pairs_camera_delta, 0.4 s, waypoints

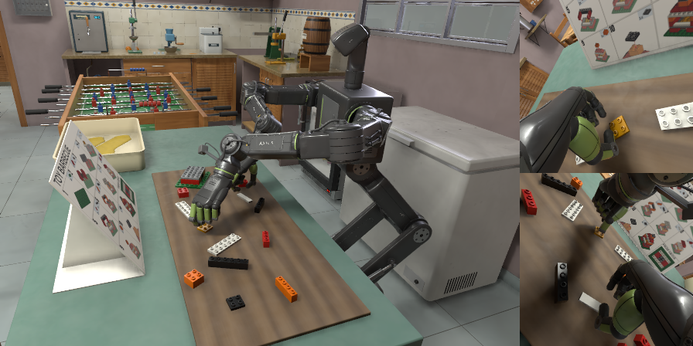R -55 56 1168, -7 91 42, -76 22 -62, 13, tips 17 27 107, 17 67 108, 6 43 74, -10 40 67, -22 39 60. L -147 137 999, -4 90 43, 57 -34 75, 12, tips 18 -28 106, 17 -66 108, 6 -44 74, -10 -40 66, -21 -39 59. Base. Camera 581, 4 -91 -42

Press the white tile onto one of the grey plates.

R: position x=-1 y=-1 z=+2 grip=-1 thumb thumb_x=+0 thumb_y=+0 thumb_z=+0 index index_x=-1 index_y=+0 index_z=+0 middle middle_x=+0 middle_y=+0 middle_z=+0 ring ring_x=+0 ring_y=+0 ring_z=+0 little little_x=+1 little_y=+0 little_z=+0 | L: position x=+0 y=-1 z=+1 grip=-1 thumb thumb_x=-1 thumb_y=+1 thumb_z=+0 index index_x=+0 index_y=+0 index_z=+0 middle middle_x=+0 middle_y=+0 middle_z=+0 ring ring_x=+0 ring_y=+0 ring_z=+0 little little_x=+0 little_y=+0 little_z=+0 | base forward=+0 left=+0 turn_left=+0.0
